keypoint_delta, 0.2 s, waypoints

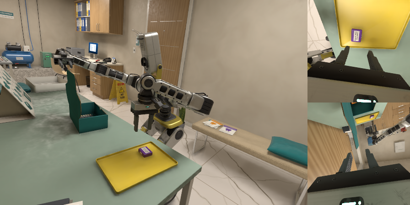R -521 168 1059, 57 25 -78, 81 0 59, 41. L -14 346 679, -1 100 0, -89 -1 -46, 55. Base. Camera 476, 3 31 95, 100 -10 0

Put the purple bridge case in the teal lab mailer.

R500500500500502500500502500 L522543490506500493497499507 B500500500
